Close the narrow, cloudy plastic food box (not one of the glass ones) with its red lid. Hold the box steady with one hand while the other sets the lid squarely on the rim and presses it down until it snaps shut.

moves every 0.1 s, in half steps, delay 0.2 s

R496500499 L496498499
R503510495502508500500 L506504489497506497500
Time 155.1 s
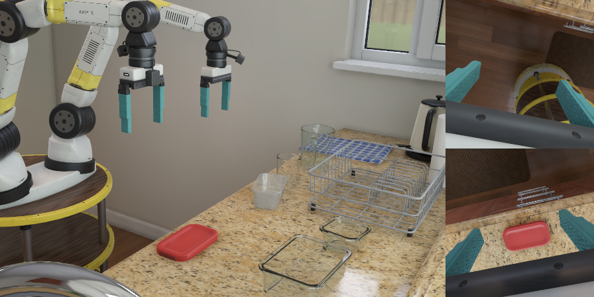C518 R453595573500600500554500584110e368533597 L498610672500600500446500416110e412531692

R513526488502522500500 L520512472493518494500
R518540483504532501500 L531520460491528494500
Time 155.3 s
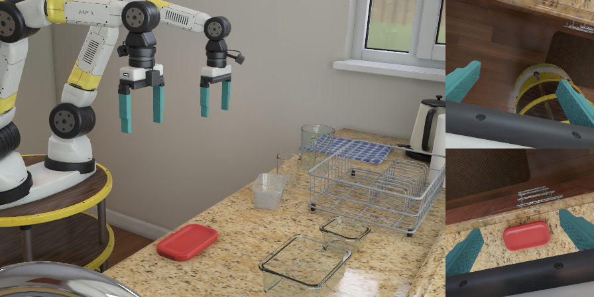C518 R453595573500600500554500584110e368533597 L498610671500600500446500416110e412531692

R520544482504534501500 L536522455489530494500
R520544482504536501500 L537522453488530491500
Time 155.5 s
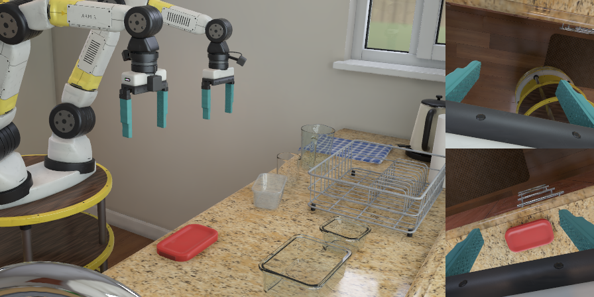C518 R455599571499600501563499578110e370534596 L501612668502600496439498421110e413532691

R522544482504536499500 L536522455488532491500
R520544482504536499500 L537522453488532491500
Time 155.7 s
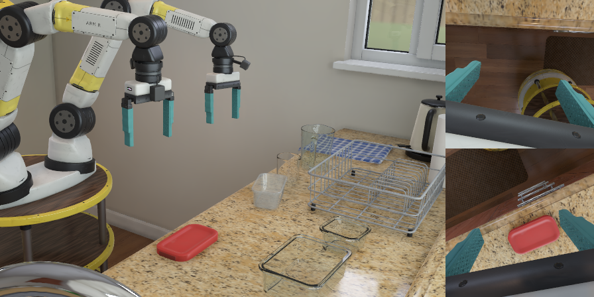C518 R457604569499600503572499569110e373535595 L505614662503600492430496429110e417533690

R521544480504536501500 L537522453488532491500
R523544480504534501500 L537522453486532491500
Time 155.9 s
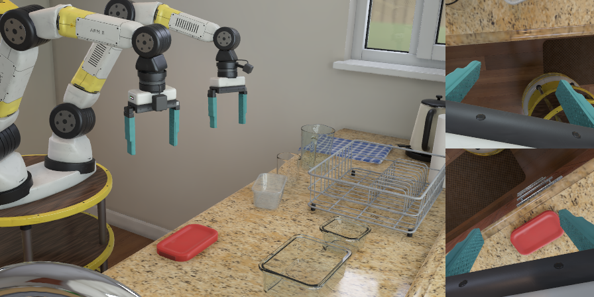C518 R460609567500600505581497558110e376537594 L510617657505599487422496438110e421535690

R523544480504534499500 L537524453488530491500
R522542482504536499500 L537522453488530491500
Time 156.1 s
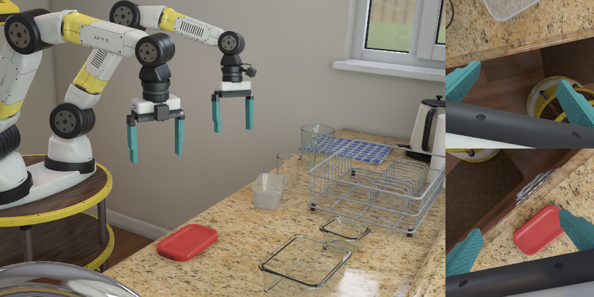C518 R462613566500600506587497549110e380539593 L513619653506598483416495446110e425537689

R522542482504536501500 L535522452487532493500
R522544482504534501500 L536522455488532491500
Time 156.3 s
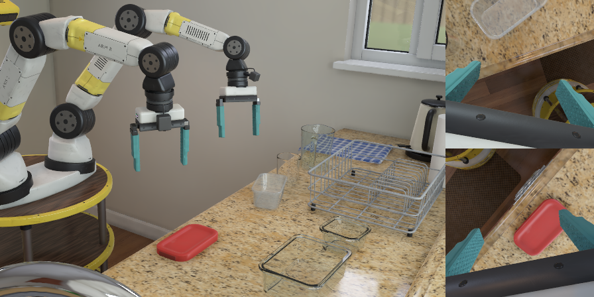C518 R466619563501600508594497534110e383542591 L518623647506597476409496459110e429540689

R522544482504534499500 L535522452486532491500
R520544482504536499500 L533522452488532491500
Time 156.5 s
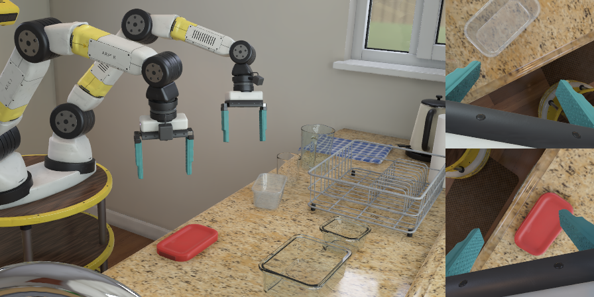C518 R469624561501600509598497521110e386544590 L522625642505596471404496471110e435543688

R520544482504536501500 L534524454488530491500
R523544480504536501500 L532526454487530493500
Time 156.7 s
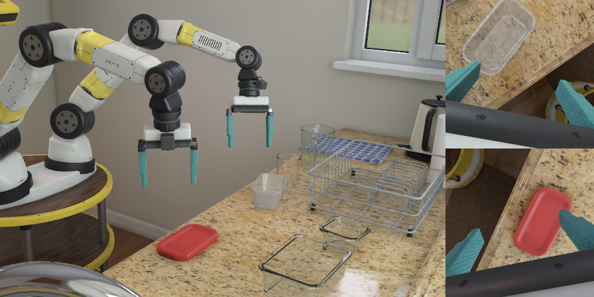C518 R471629559503599511600497507110e389547589 L526628636504594465401498483110e440547688

R523544480504534501500 L532530458487532493500
R522544482504534499500 L530534457486532491500
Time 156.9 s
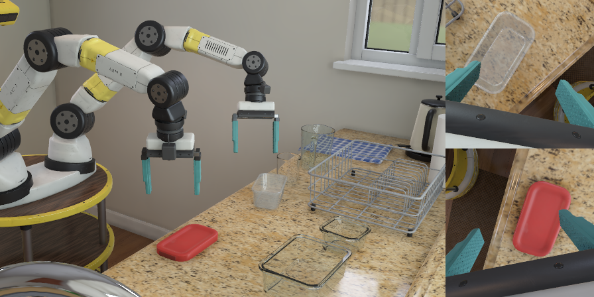C518 R474634557503599512600497493110e392550588 L531631631502592461400500495110e445552687

R522544484504536499500 L529538461486530491500
R520544484504536501500 L523536468490526492500
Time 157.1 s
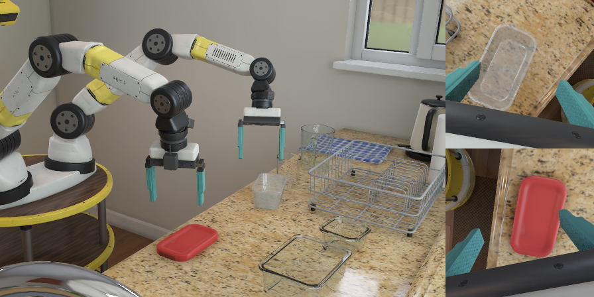C518 R476638555504599513599498483110e396553586 L533633628499591457400502505110e451559686

R520546484504534501500 L518534473493520494500
R516544485504530501500 L508522481495512497500
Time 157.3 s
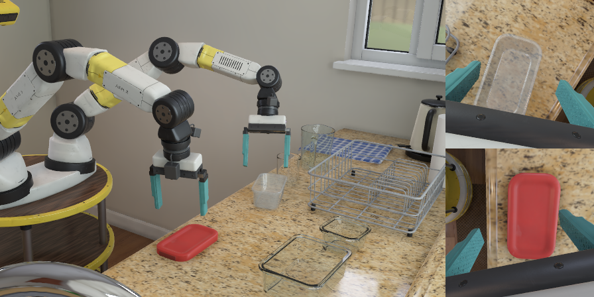C518 R479644553506599514594499466110e398556585 L537639622496588452402506519110e456565686

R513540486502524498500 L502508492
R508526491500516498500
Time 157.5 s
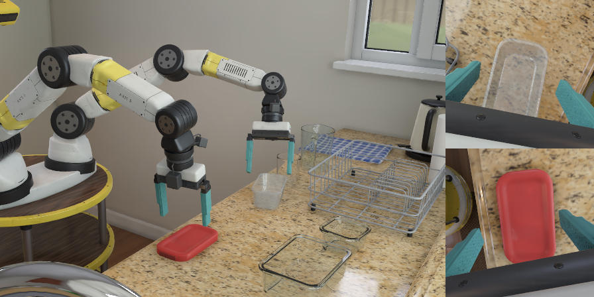C518 R482649551508599515589500455110e401560584 L539643620494587450404508525110e460571684

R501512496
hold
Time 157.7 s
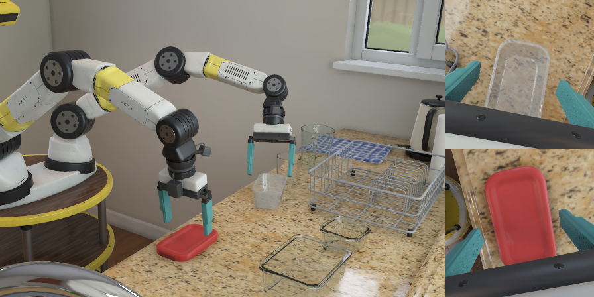C518 R483654550509599515585500448110e403562583 L540643619494586450404509526110e461573684

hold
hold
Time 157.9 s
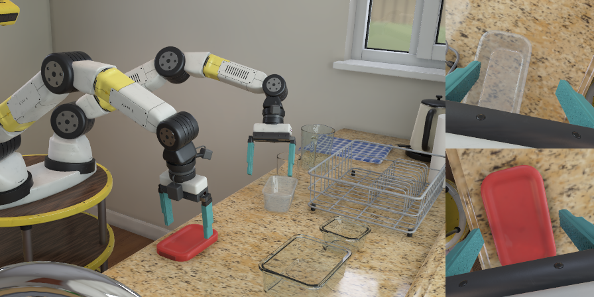C518 R484654550509599515584500446110e404563583 L540643619494586450404509526110e461573684

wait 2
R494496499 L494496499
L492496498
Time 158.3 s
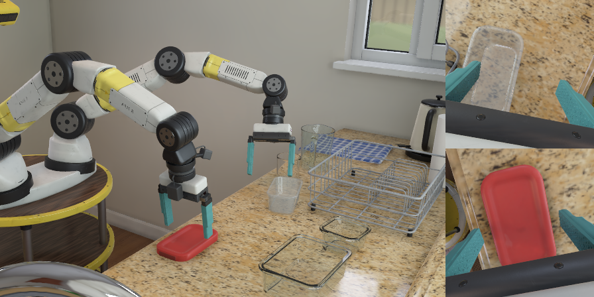C518 R484654550509599514584500446110e404563583 L540643619494586450404509526110e461573684

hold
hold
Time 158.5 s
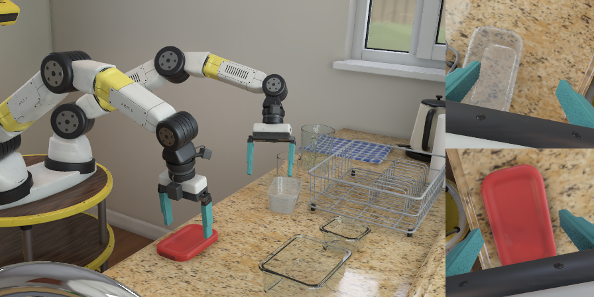C518 R483654550509599514585500447110e403563583 L539643619494586450404509526110e461573684

R498502502 L498498498502500498500
R498512502 L505498485507500495500
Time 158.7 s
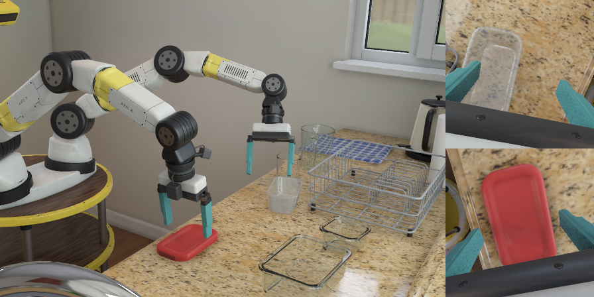C518 R483654550509599514585500447110e403563583 L539643619494586450404509526110e460572684

R498524502 L513498468512500490500
R498530500 L519498457517498489500
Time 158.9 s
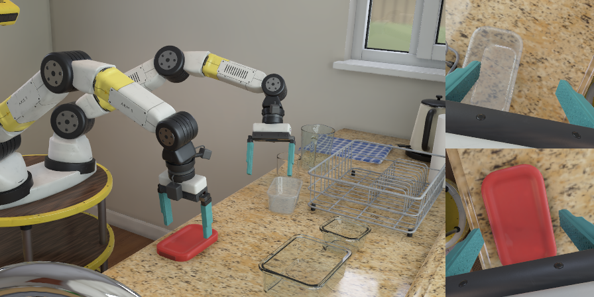C518 R483654550509599514585500447110e403563583 L539643619495587450404509526110e460572684

R498530500 L522498454519498488500
R498528500 L524502454521498486500
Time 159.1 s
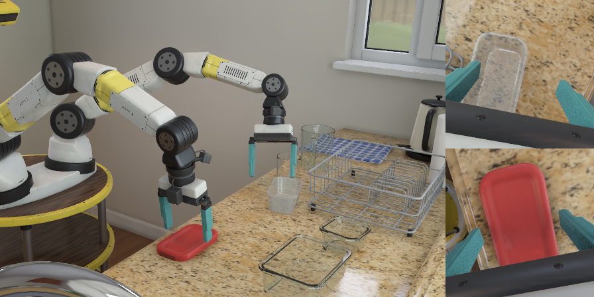C518 R483658550509599514584500447110e404563583 L542643614498590455404511526110e461573679

R498524502 L523510458519498486500
R498512502 L516528471514498491500
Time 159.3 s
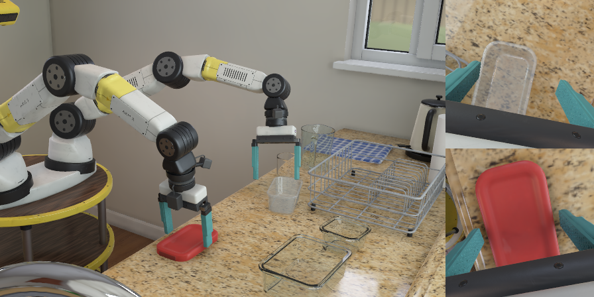C518 R484661550509599514585500447110e405565582 L545643609503593462405514527110e461575672

L511544486508500493500
L507546495503500497500
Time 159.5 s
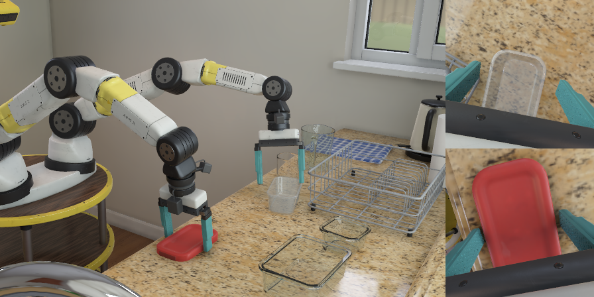C518 R484664550509599515585500447110e405566582 L547645605507595468405516527110e461578665

L504540499
L502530498
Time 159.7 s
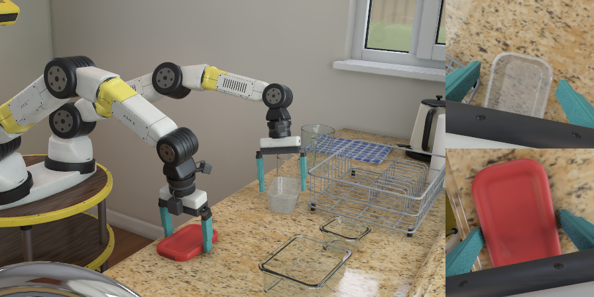C518 R484664550509599514585500447110e405566582 L549649604508595471405517527110e462581662

L500522498
L498510500
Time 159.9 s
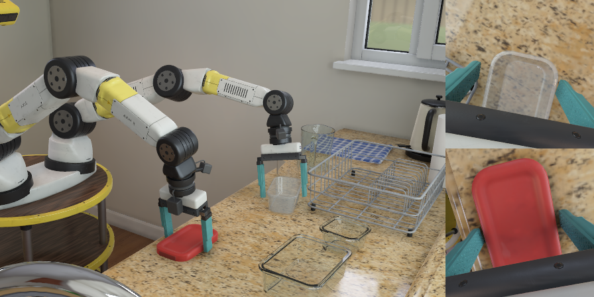C518 R484664550509599514584500447110e405566582 L550654604509595471405517527110e463584661

hold
R496500499
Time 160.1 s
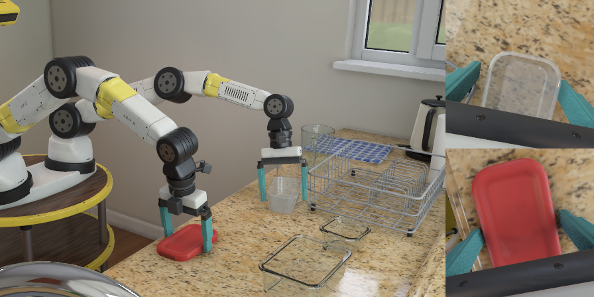C518 R484664550509599514584500447110e405566582 L550656603509595471405517527109e464585661

R496500499500500500475 L496498501500500500474
hold
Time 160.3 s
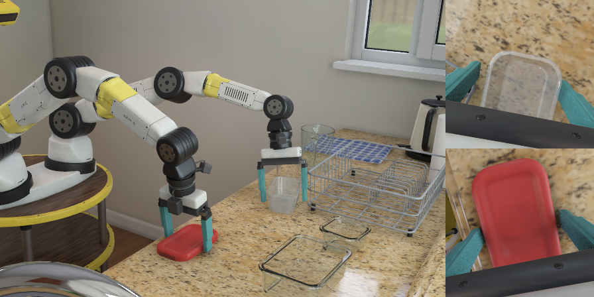C518 R484664550509599514585500447110e405566582 L550657604509595471405517527110e464585661

hold
hold
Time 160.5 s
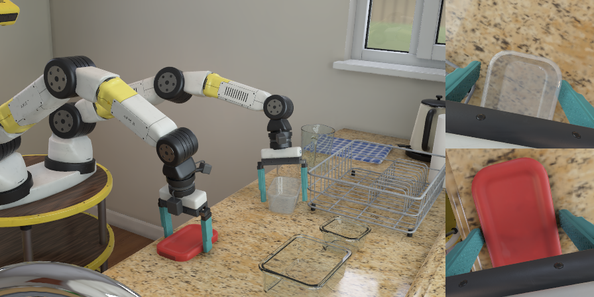C518 R484664550509599514585500447110e405566582 L550657604509595471405517527110e464585661

hold
hold
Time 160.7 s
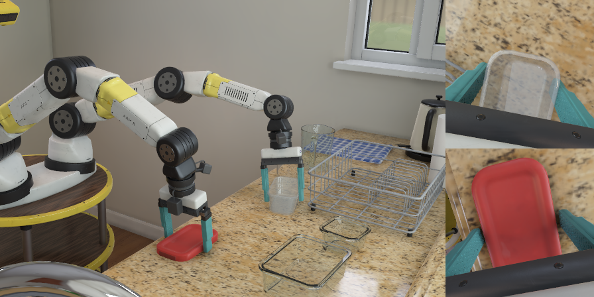C518 R484664550509599514585500447110e405566582 L550657604509595471405517527089e464585661

L496498499500500500494
hold
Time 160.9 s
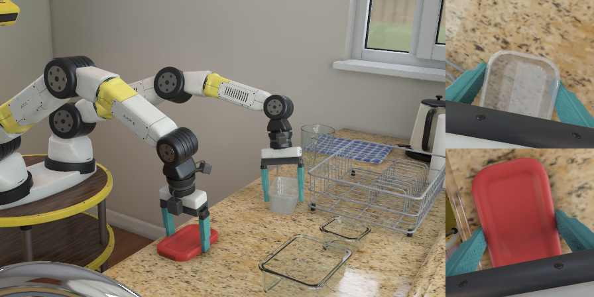C518 R484664550509599514585500447097e405566582 L550657604509595471405517527089e464585661

hold
hold
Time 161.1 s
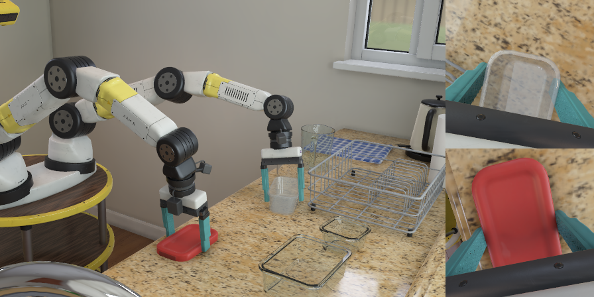C518 R484664550509599514585500447097e405566582 L550657604509595471405517527089e464585661

L481490494
L464482486500502500500
L447478478500506500500
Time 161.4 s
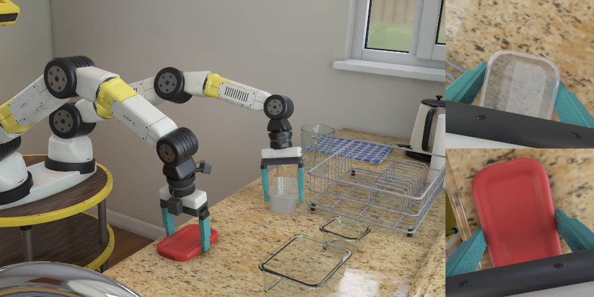C518 R484664550509599514585500447097e405566582 L550657604509595471405517527089e464585661

L436482472500508500500
L427488470500508500500
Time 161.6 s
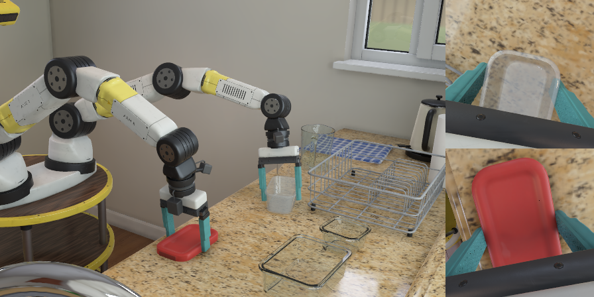C518 R484664550509599514584500447097e405566582 L548656603509595471405517527089e462580662

L423494469500508500500
L421498467500508500500
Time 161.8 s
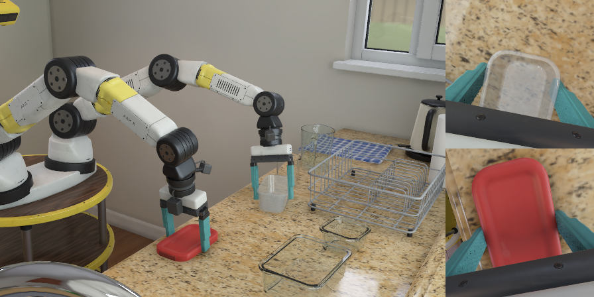C518 R484664550509599514585500447097e405566582 L540654599508595470406517530089e459574663

L421498467500508500500
L421498467500510500500
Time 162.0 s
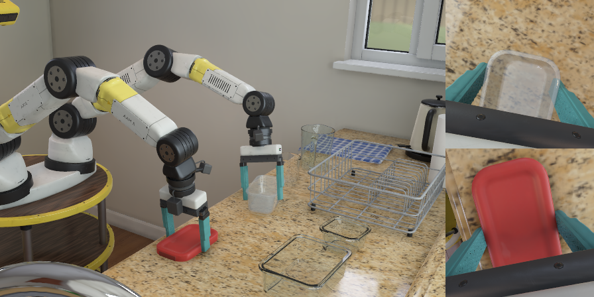C518 R484664550509599514585500447097e405566582 L532653596507595470407518533089e455567664

L423500467502510500500
L427506470502508500500
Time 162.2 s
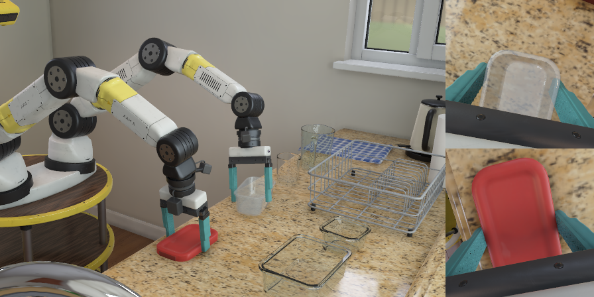C518 R484664550509599514585500447097e405566582 L523653592507595469408518536089e451562664

L436512474500506500500
L453514482500506500500
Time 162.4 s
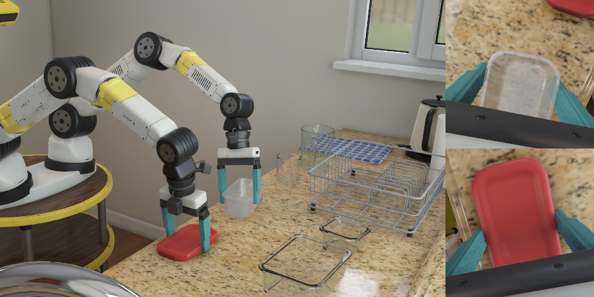C518 R484664550509599514585500447097e405566582 L515653589506595470410518540089e448559664

L470512487500504502520
L483506494
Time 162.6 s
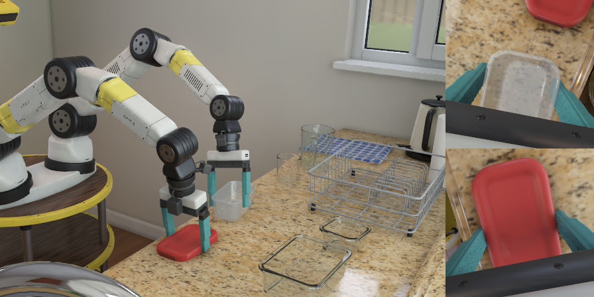C518 R484664550509599514585500447097e405566582 L508655586505595469411518542089e445556663

R498498502 L492502498500500500500
hold
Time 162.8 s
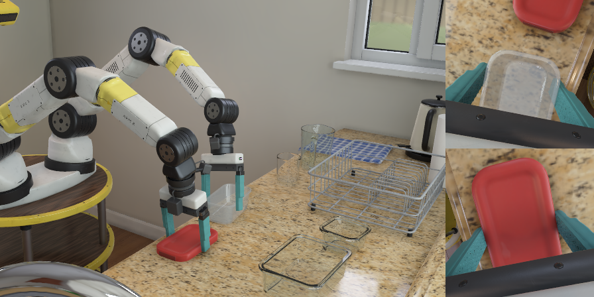C518 R484664550509599514585500447097e405566582 L505657585504595469411518543089e445556663

hold
hold
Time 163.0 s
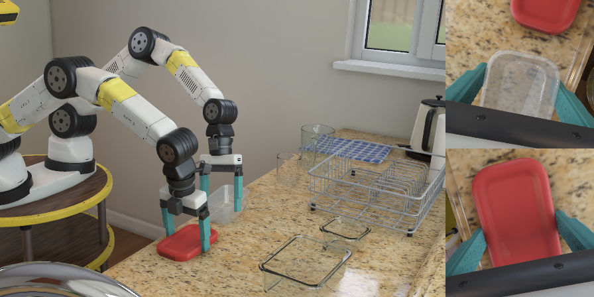C518 R484664550509599514585500447097e405566582 L504657584504595469411518543089e444555663

L500498502498500502500
L503502513490502508500
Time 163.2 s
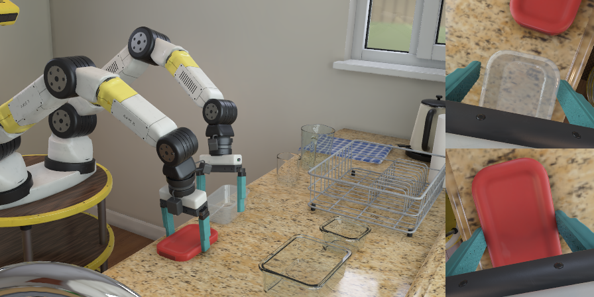C518 R484664550509599514584500447097e405566582 L504657584504595469411518543109e445555663

L507504524480502516500
L508504528473502521500
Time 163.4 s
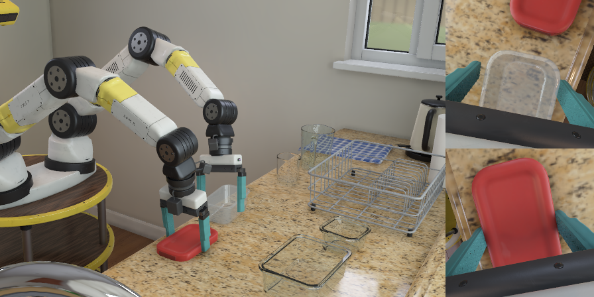C518 R484664550509599514585500447097e405566582 L504657584503595469411517543109e445556663

L508502530471504520500
L510502531471504520500
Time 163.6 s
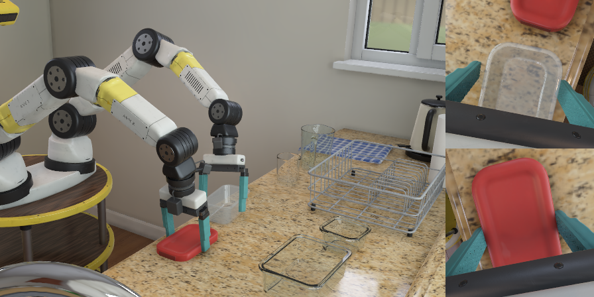C518 R484664550509599514585500447097e405566582 L505658587498593462411515543109e448558668

L510502529471502520500
L510502529471502520500
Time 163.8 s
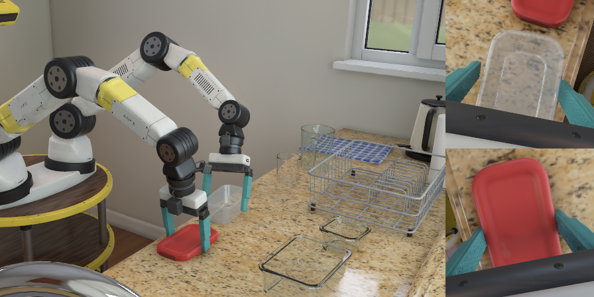C518 R484664550509599514585500447097e405566582 L506658589492589455410513542109e453562676

L510500529471504520500
L508500528473504521500
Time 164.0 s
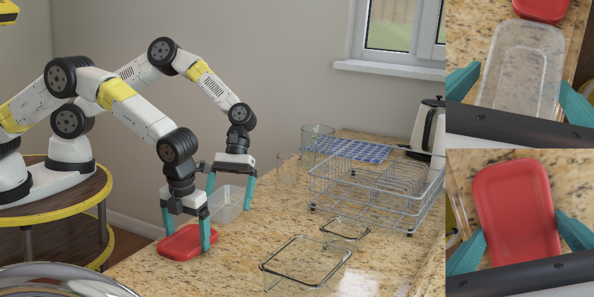C518 R484664550509599514584500447097e405566582 L508658593483581444410509542109e457567683

L508500528473502521500
L510500531471502520500
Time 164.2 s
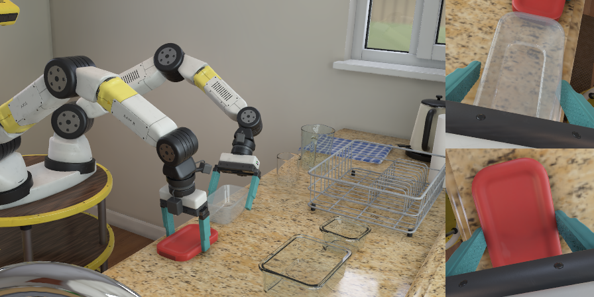C518 R484664550509599514585500447097e405566582 L509659597476573436410507542109e461573689

L510502531473504521500
L508508522483502515500
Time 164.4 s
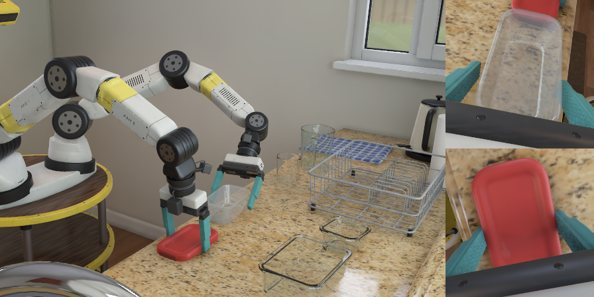C518 R484664550509599514585500447097e405566582 L511659600470564430410504543109e464580694

L503516513491500506500
L499512506
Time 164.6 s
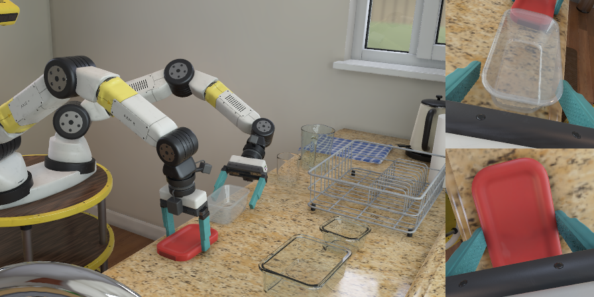C518 R484664550509599514585500447097e405566582 L512659603464554424410501544109e467588698

hold
hold
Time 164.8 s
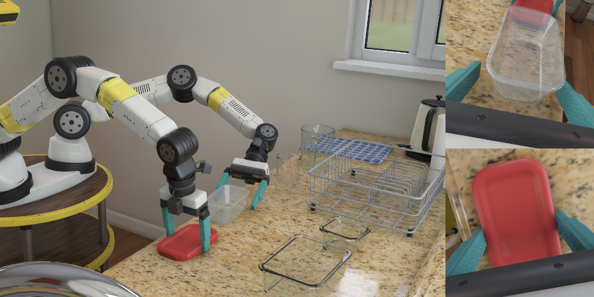C518 R484664550509599514585500447097e405566582 L513661605462550422410500544109e468592699

L496498499500500500462
hold
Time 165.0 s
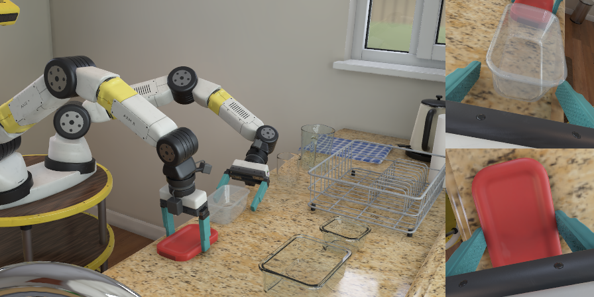C518 R484664550509599514585500447097e405566582 L513662605462550422410500544109e468593700

hold
hold
hold
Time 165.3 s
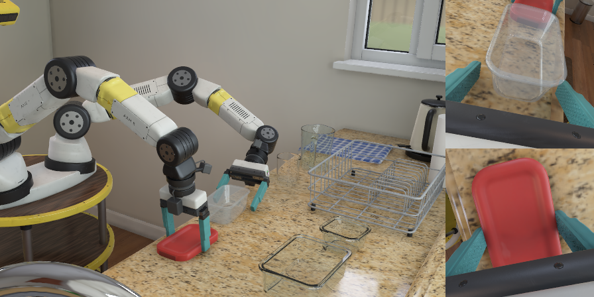C518 R484664550509599514585500447097e405566582 L513661605462550422410500544104e469593700

hold
hold
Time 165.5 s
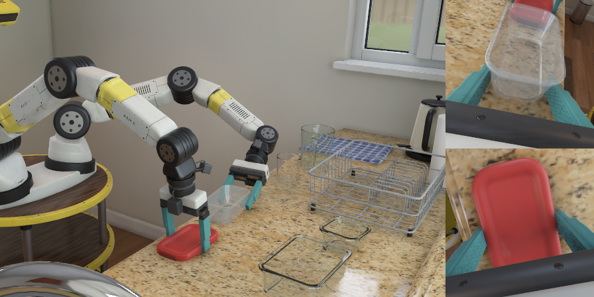C518 R484664550509599514585500447097e405566582 L513661605462550422410500544077e469593700

L498498500500500500494
hold
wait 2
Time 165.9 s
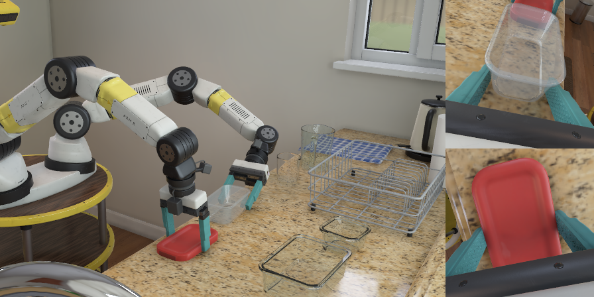C518 R484664550509599514585500447097e405566582 L513661605462550422410500544077e469593700

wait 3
R497478497
R497454497
R496434499500498500500
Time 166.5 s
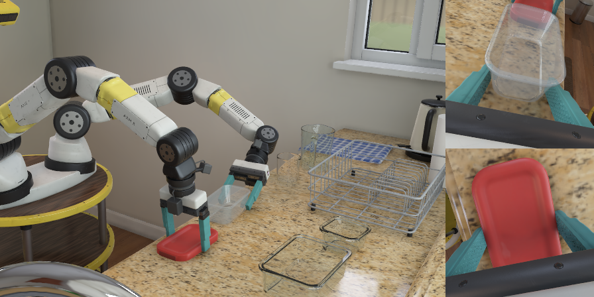C518 R484664550509599514585500447097e405566582 L513661605462550422410500544077e469593700

R497424503500496500500
R506418518500496500500
